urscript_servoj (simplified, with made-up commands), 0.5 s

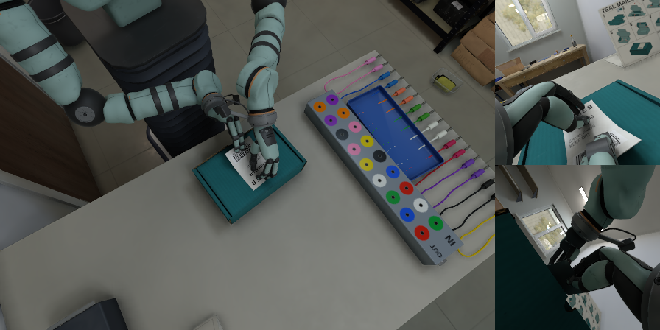R joints 33 11 -70 85 -35 -107 121, 486 -33 103, 85 -31 -42, 45 3 89, 0, tips 15 34 104, 18 45 105, 4 45 106. L joints 42 14 -40 82 34 -63 77, 558 -34 89, 12 -45 -89, -99 4 -15, 12, tips 13 -28 104, 18 -53 105, 4 -52 105. Torso joints 343. Base. Camera 704 -182 697, -27 22 -94, 64 77 0
right: servoj([0.5755, 0.2002, -1.2169, 1.4753, -0.6178, -1.8757, 2.1204])
right: rq_move(255)
right: set_thumb([0.015, 0.034, 0.104])
right: set_index([0.018, 0.045, 0.105])
right: set_middle([0.004, 0.045, 0.106])
left: servoj([0.7409, 0.2416, -0.7044, 1.4351, 0.5866, -1.0957, 1.3373])
left: rq_move(216)
left: set_thumb([0.013, -0.028, 0.104])
left: set_index([0.018, -0.053, 0.105])
left: set_middle([0.004, -0.052, 0.105])
set_torso([0.343])
set_base([0.000, 0.000, 0.0000])

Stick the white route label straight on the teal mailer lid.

right: servoj([0.5759, 0.1984, -1.2166, 1.4701, -0.6191, -1.8739, 2.1227])
right: rq_move(204)
right: set_thumb([0.013, 0.023, 0.104])
right: set_index([0.018, 0.052, 0.105])
right: set_middle([0.004, 0.053, 0.106])
left: servoj([0.7377, 0.2388, -0.7090, 1.4201, 0.5854, -1.0863, 1.3341])
left: rq_move(196)
left: set_thumb([0.011, -0.021, 0.105])
left: set_index([0.018, -0.053, 0.106])
left: set_middle([0.003, -0.053, 0.106])
set_base([0.000, 0.000, 0.0005])
